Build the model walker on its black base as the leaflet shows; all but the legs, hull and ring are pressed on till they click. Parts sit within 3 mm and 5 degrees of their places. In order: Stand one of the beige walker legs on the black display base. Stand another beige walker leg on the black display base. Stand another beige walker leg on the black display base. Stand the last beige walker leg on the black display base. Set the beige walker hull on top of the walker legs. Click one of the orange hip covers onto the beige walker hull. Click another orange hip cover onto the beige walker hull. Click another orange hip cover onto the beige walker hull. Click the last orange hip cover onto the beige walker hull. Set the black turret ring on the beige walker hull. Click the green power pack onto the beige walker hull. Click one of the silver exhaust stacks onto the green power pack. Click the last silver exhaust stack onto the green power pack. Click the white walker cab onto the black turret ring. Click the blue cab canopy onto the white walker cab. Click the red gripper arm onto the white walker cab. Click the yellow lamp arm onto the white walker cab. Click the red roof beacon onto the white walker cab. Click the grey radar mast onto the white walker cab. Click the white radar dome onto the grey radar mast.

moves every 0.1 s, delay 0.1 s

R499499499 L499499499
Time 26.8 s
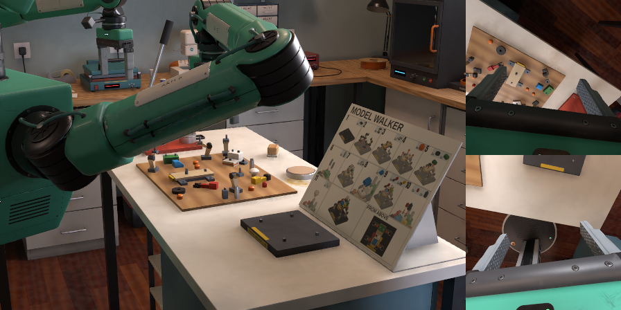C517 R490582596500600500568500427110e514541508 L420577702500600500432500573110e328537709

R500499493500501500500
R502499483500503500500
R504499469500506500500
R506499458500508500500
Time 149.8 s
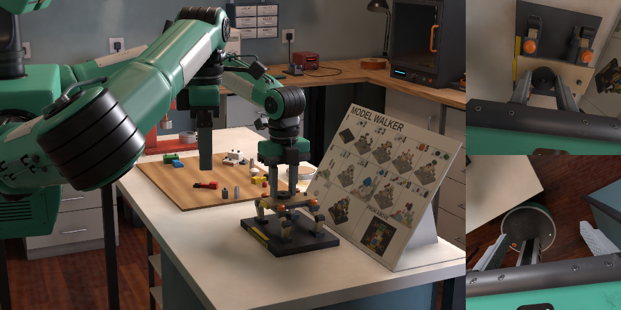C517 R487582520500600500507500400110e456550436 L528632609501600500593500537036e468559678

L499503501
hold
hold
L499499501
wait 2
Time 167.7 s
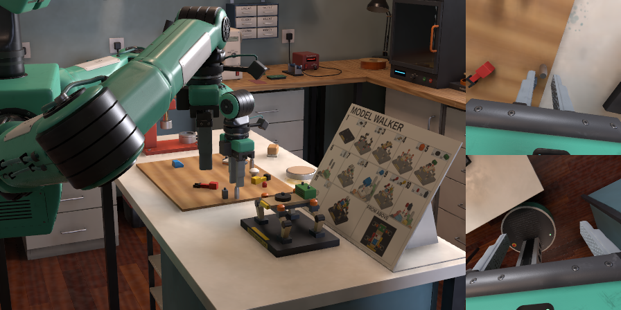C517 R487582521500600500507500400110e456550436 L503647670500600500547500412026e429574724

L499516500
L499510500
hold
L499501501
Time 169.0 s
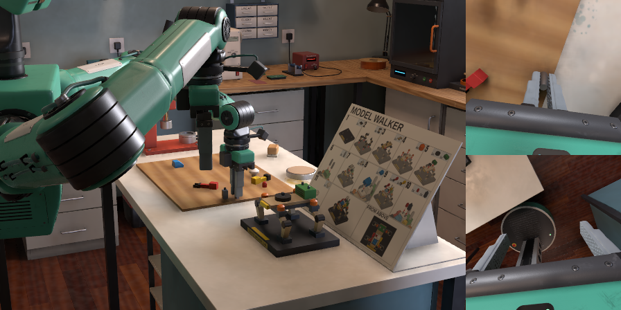C517 R487582521500600500507500400110e456550436 L502652670500600500547500412012e429576724

L502467496
L504460492
L509456485500501500500e513481490
L514456479e519478485
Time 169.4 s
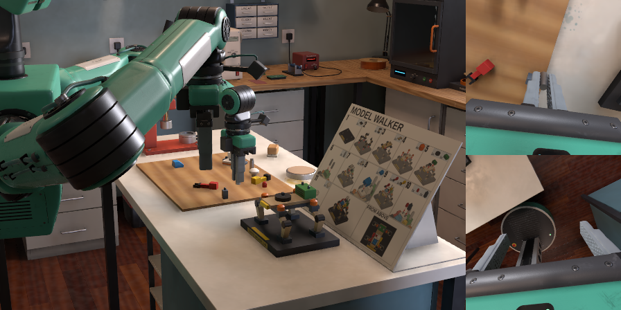C517 R487582521500600500507500400110e456550436 L504638667500600499547500412012e431570723

L519458472500502500500
L522464467500503500500
L525470463
L527476461500502500500
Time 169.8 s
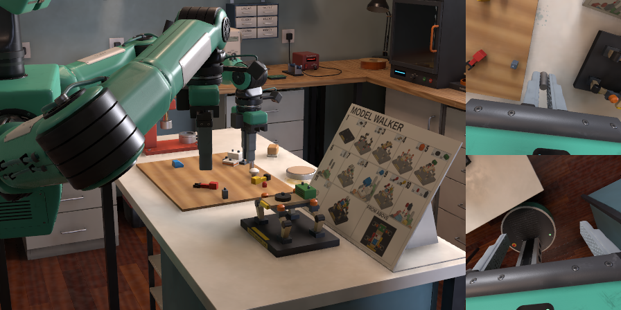C517 R487582521500600500507500400110e456550436 L513621655500600499544500410012e443562713

L528481459500502500500e535489463
L528486458500502500500e534490460
L529490457500502499500e533495458
L529495457500503499500e532500456
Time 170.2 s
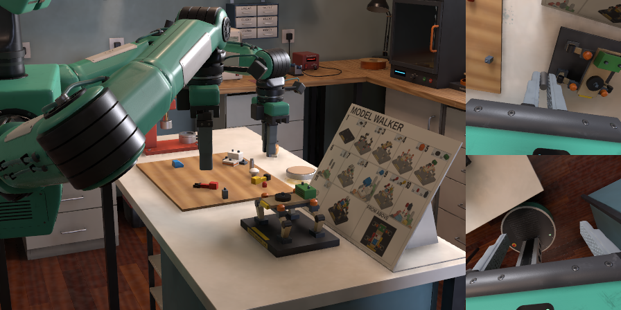C517 R487582520500600500507500400110e456550436 L525614637499600500542500409012e457558696

L529500458e529503456
L527503460500502499500e526504456
L523507466500502499500
L519510472
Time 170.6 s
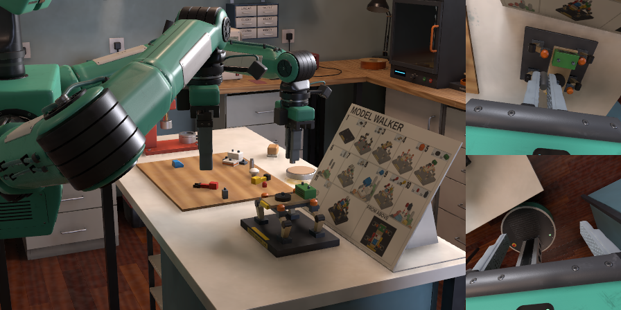C517 R487582520500600500507500400110e456550436 L537614619499600500539500408012e468560678

L513513481
L508514489
L504513495
L501510498
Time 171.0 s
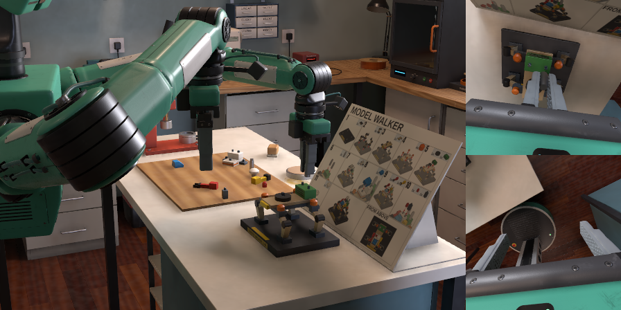C517 R487582520500600500507500400110e456550436 L543620611499600500538500408012e471564671

L499506500
L499503501
hold
hold
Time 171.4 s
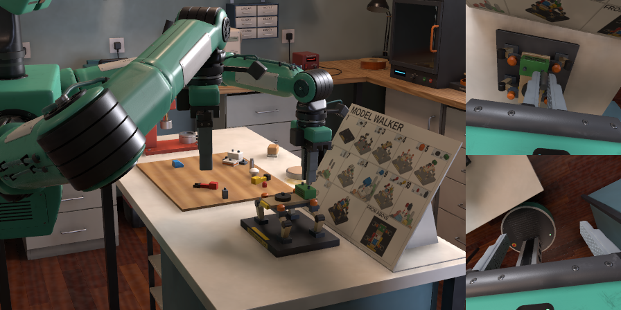C517 R487582520500600500507500400110e456550436 L543623611500600500538500408012e472565671

hold
hold
L498499501
L498499502
L498499502
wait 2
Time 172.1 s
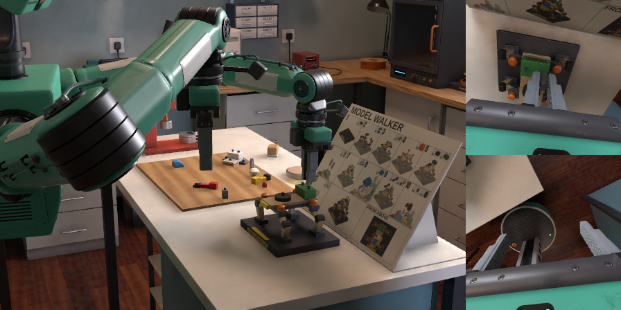C517 R487582520500600500507500400110e456550436 L543623611500600500538500408012e471565671

hold
L499501501
L499502501
L498504501
L498504500
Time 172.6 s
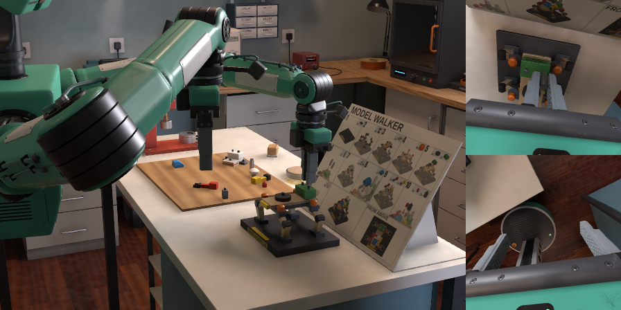C517 R487582520500600500507500400110e456550436 L543624611500600500538500408012e472566671

L499504500e500500498
L499505500
L499505501
L498505501
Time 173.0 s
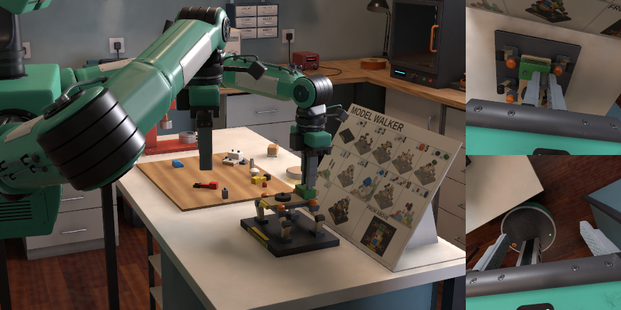C517 R487582520500600500507500400110e456550436 L543625611500600500538500408012e472565671

L498507501
L499509501
L499511501
L499512501
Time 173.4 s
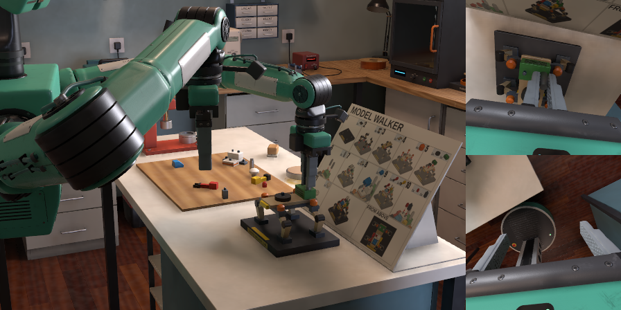C517 R487582520500600500507500400110e456550436 L543626611500600500538500408012e472566671

L500500501
L499500501
hold
hold
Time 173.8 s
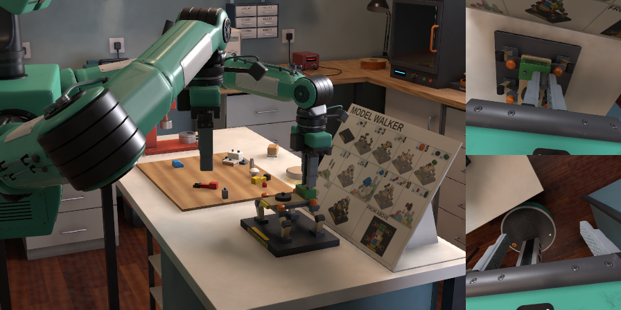C517 R487582520500600500507500400110e456550436 L543626611499600500538500408012e472566671

hold
hold
L498500501500500500510
hold
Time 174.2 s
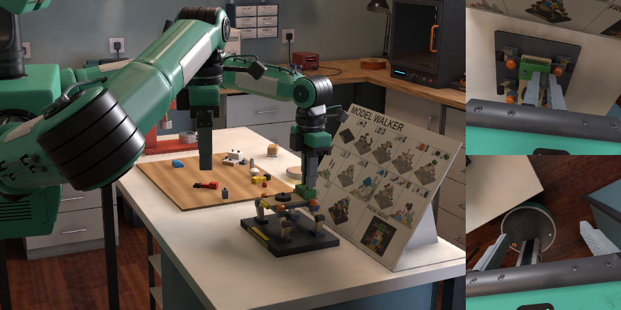C517 R487582520500600500507500400110e456550436 L543626611500600500538500408013e472566671

hold
hold
L499496501
L499487501
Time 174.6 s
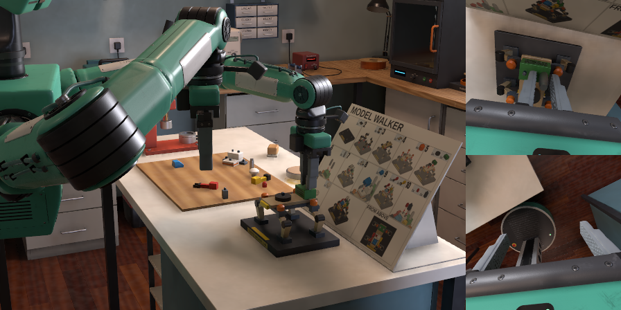C517 R487582520500600500507500400110e456550436 L543626611500600500538500408022e472566671

L498478503
L495473514
L492473527500499500500e489485519
L489479541500497500500
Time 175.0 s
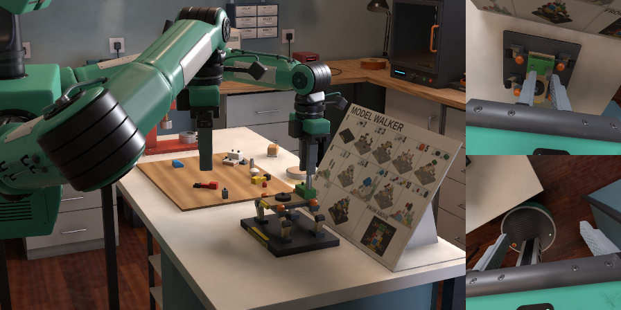C517 R487582520500600501507501400110e456550436 L542616617500600500539500408022e469561676

L487486549500496500500
L486492553500496500500
L486494553500495500500e479499535
L486496553500495500500e477497533
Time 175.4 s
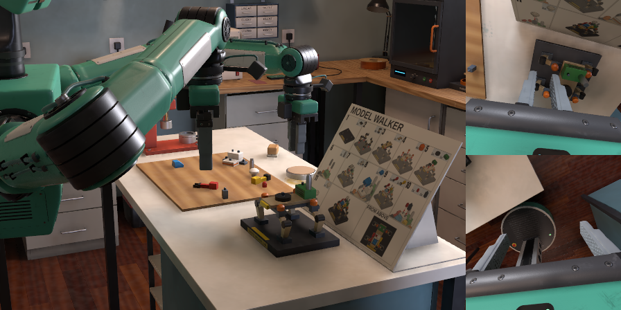C517 R487582521500600500507500400110e456550436 L537612638500600500544500410022e460559692

L486498553500496500500e477500531
L486499554500496501500e476504530
L486501554500495501500e476505528
L486503553500495500500e477506526
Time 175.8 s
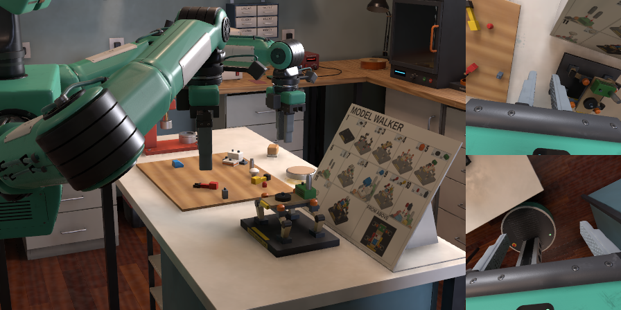C517 R487582520500600501507500400110e456550436 L531611661500600500550500414022e449560706

L486504553500495500500e477506524
L487505553500495500500e476505522
L487506553500495500500
L487507553501496500500
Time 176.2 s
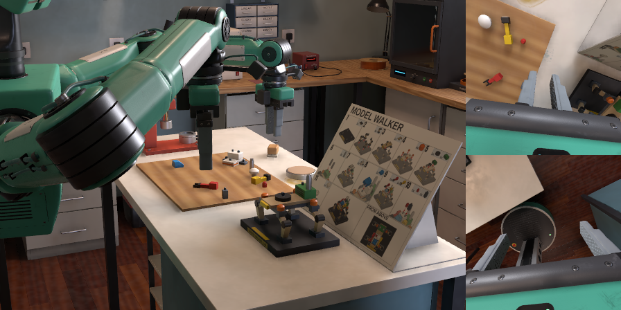C517 R487582521500600500507500400110e456550436 L526614684500600499557499418022e438562716

L486509552501496500500
L487510552500495500500e481507514
L487512551500495500500e482505512
L487515550500495500500
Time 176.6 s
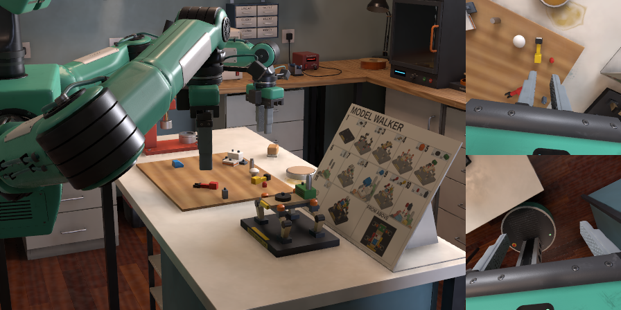C517 R487582521500600500507500400110e456550436 L521619707500600500562500422022e429565723

L487518548500496500500
L488522546501496500500
L490524541501496499500
L492526532500497500500e496510503
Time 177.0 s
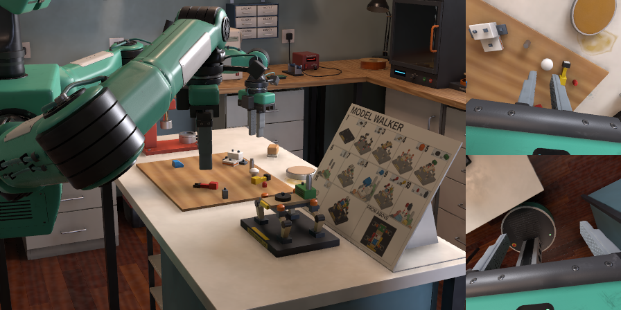C517 R487582521500600500507500400110e456550436 L516628727500600500567500426022e423571727

L494526523500498500500
L495525514
L497522507
L498516502
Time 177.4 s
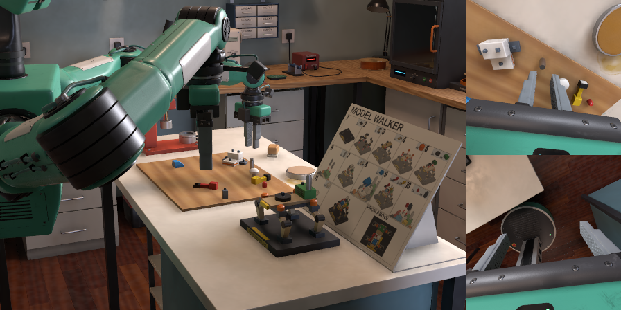C517 R487582521500600500507500400110e456550436 L514639734500600500568500427022e422575728

L499510500
hold
L499501499
L499499499
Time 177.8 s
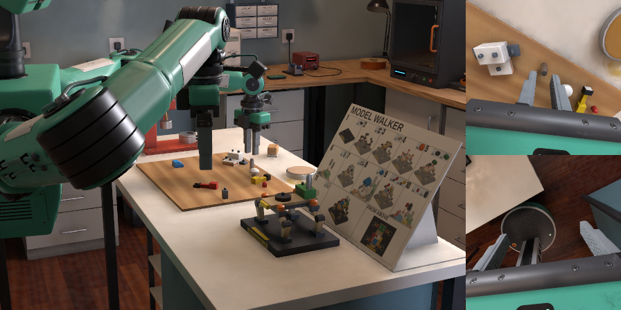C517 R487582521500600500507500400110e456550436 L514642734500600500568500427022e422576728

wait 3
L500498499
hold
hold
L499500499500500500504
L499506499
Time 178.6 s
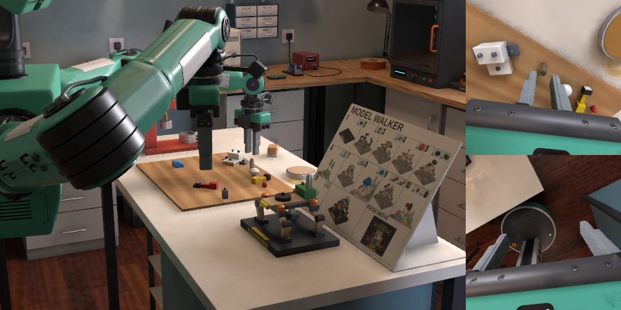C517 R487582521500600500507500400110e456550436 L515642734500600500568500427026e422576728

L499513499
L499519499
L498520499e504506498
L499516499
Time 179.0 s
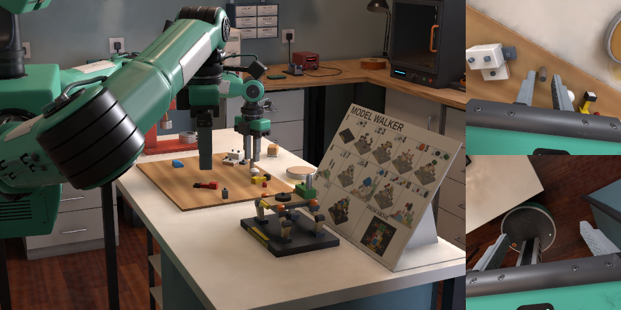C517 R487582521500600500507500400110e456550436 L514650734500600500568500427026e423579728

L499510499
hold
L499501500
L499499500
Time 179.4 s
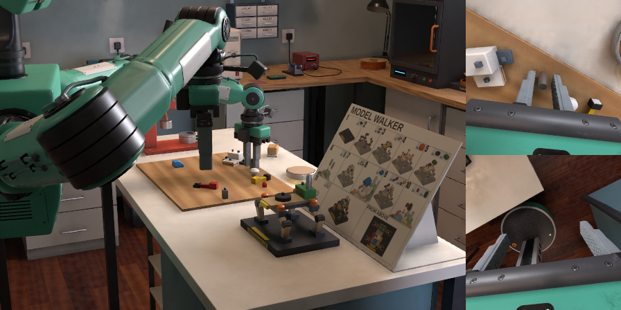C517 R487582521500600500507500400110e456550436 L514653734500600500568500427026e423580728

hold
L499498499500500500474
hold
hold
hold
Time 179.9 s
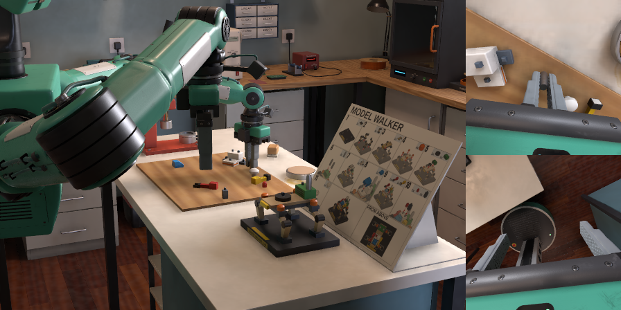C517 R487582521500600500507500400110e456550436 L514653733500600500568500427012e423580728

L499498500
L499489499
L500479498
L501469493500499499500
L502462487500498500500
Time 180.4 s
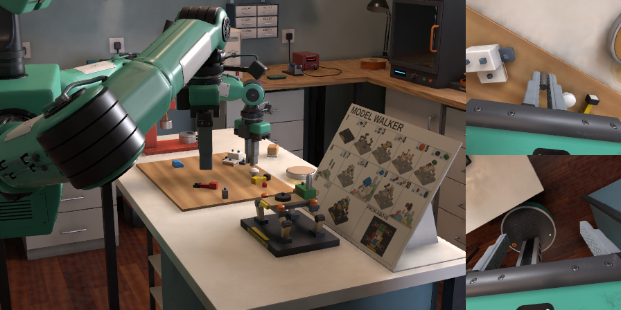C517 R487582521500600500507500400110e456550436 L515647733500600500568500427012e422577728

L504459477500496500500e506481496
L506461468500494500500
L508465462500492500500
L509469458500492501500
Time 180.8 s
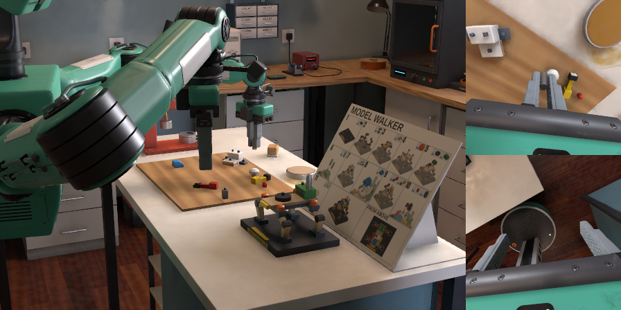C517 R487582521500600500507500400110e456550436 L517631722501600500573500432012e424570727

L510474455500492501500
L510479452500492500500e519489488
L509482451500491500500e518488487
L510483450500491500500e522489484
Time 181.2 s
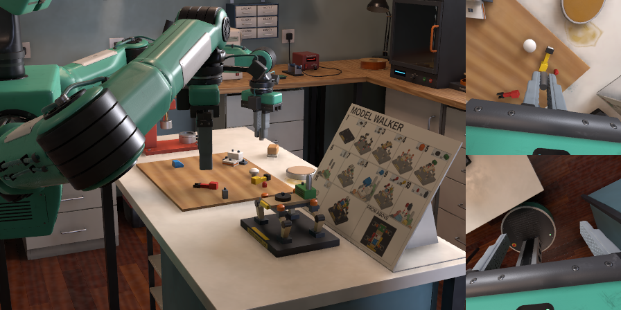C517 R487582521500600500507500400110e456550436 L521620703500600500581500442012e431565722

L510487450499491500500e523493483
L511488450499492500500e524492481
L510491450500492500500
L510492449500492500500
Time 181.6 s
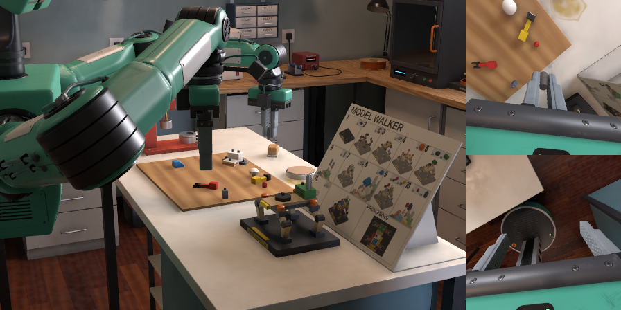C517 R487582521500600500507500400110e456550436 L526615681500600500588500453012e440561714

L511494449500491500500
L511496449500491500500e526494473
L511498449500492499500e525494472
L511498449499492499500e526496470
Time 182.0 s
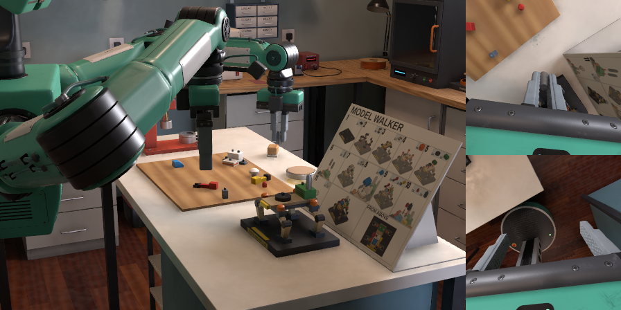C517 R487582521500600500507500400110e456550436 L531613659500600500594500465012e451559703

L510500449499491500500e526499468
L510502450500491500500e524499467
L510504452500492500500
L509505455500493500500
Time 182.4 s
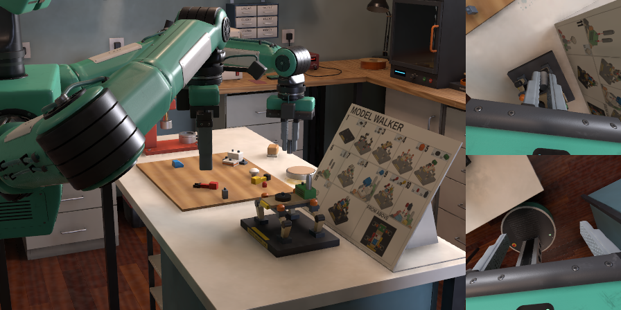C517 R487582520500600500507500400110e456550436 L536614637500600500597500477012e461558690

L508507461499494499500
L507508468499495499500e514504475
L504510478
L502511485
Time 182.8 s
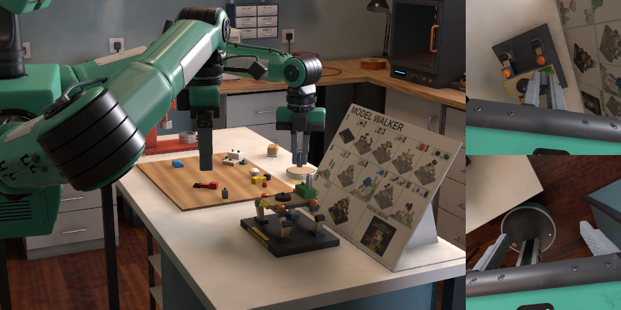C517 R487582520500600500507500400110e456550436 L540617621500600499599500485012e467560679

L501511493
L500509497
L499506499
L498503500
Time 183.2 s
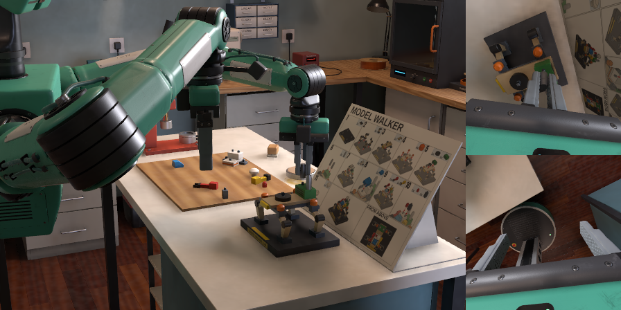C517 R487582520500600500507500400110e456550436 L541622618500600499599500485012e468562678

L499501501
L499500501
hold
hold
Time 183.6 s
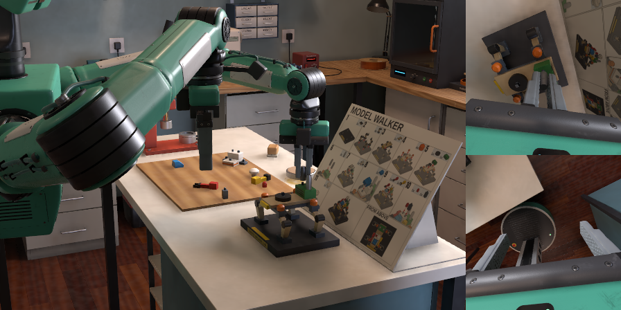C517 R487582520500600500507500400110e456550436 L541623617500600499599500485012e469562678

hold
hold
L498499502
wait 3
L499500501
L499501501
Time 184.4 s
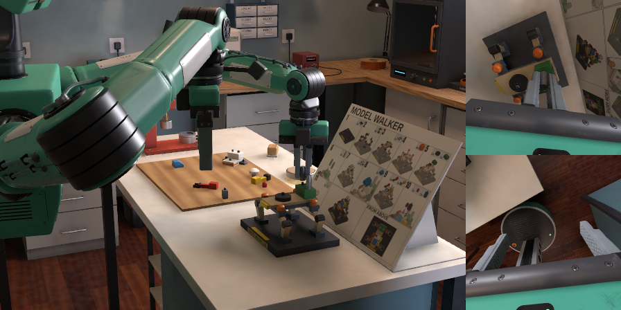C517 R487582520500600500507500400110e456550436 L540623618500600499599500485012e468562678

L499502501
L499503500
L499504500
L499505501
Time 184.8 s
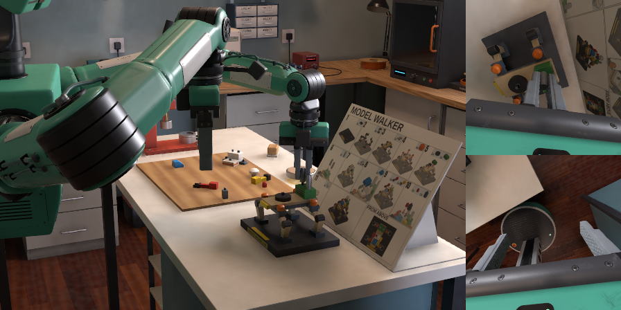C517 R487582520500600500507500400110e456550436 L541624618500600499599500485012e469563678

L498506501
L499505501
L499505500
L499507500
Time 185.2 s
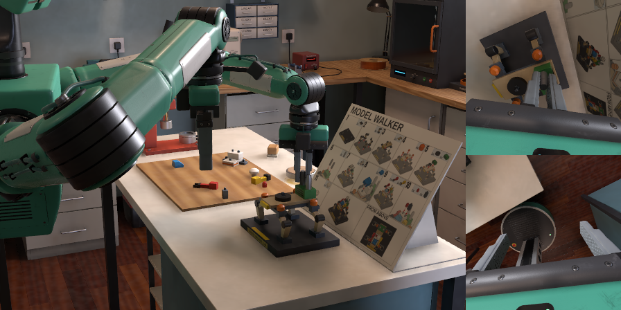C517 R487582520500600500507500400110e456550436 L541626618500600499599499485012e469564678

L499509500
L499511501
L498513501
L499500501500500500500
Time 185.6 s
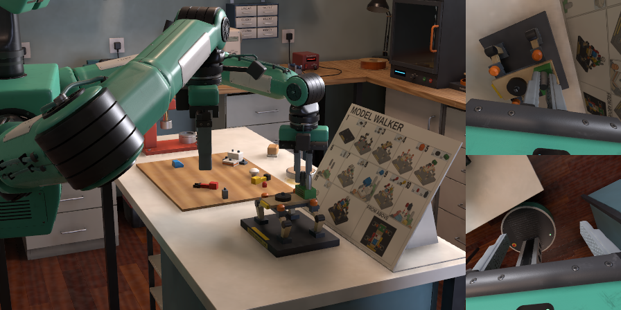C517 R487582520500600500507500400110e456550436 L541626618501600499599499485012e469565678

hold
hold
L498500500
hold
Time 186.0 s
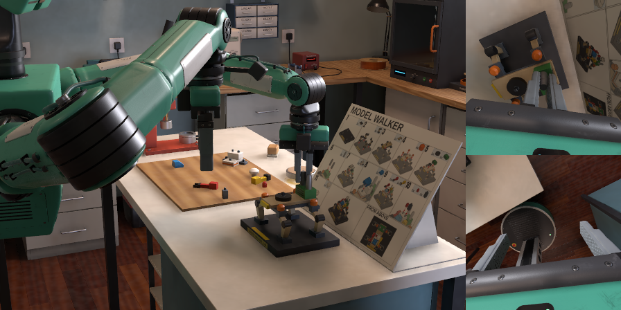C517 R487582520500600500507500400110e456550436 L541626618500600499599499485012e469565678

hold
L499500500500500500510
hold
hold
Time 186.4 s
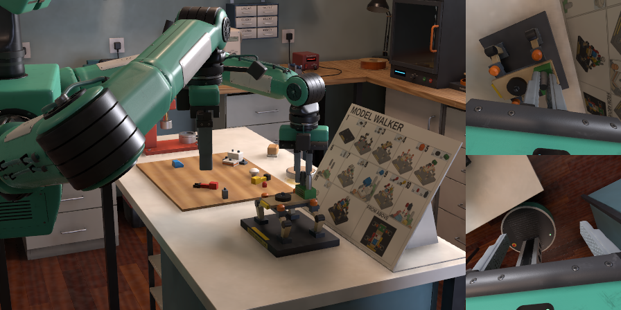C517 R487582520500600500507500400110e456550436 L541626618501600499599499486022e469565678

L498499501
L498497501
L499488501
L498479503
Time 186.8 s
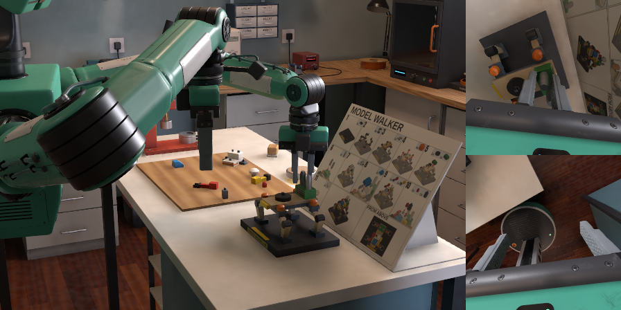C517 R487582520500600500507500400110e456550436 L540626618501600499599499485022e469564678

L495473513
L491473525500501500500e489487517
L487479539500503500500e483488527
L484485548500504500500e480494533
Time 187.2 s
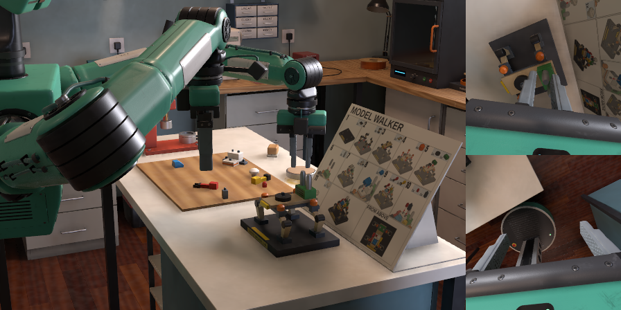C517 R487582520500600501507501400110e456550436 L538615625501600499599499484022e464558686

L483491553500505500500e477499536
L483493553500505500500e477502534
L483496552500505501500e475502532
L483497552500505501500e475503530
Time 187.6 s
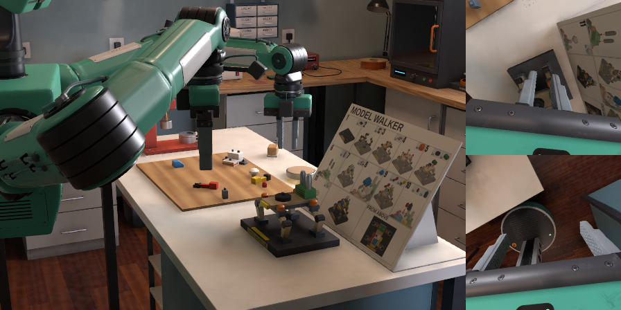C517 R487582521500600500507500400110e456550436 L532611647501600499597499477022e453558702

L483499553500505500500e474504529
L483500553500505500500e474506527
L483501553500504500500e475506524
L484501552501504500500e474505522
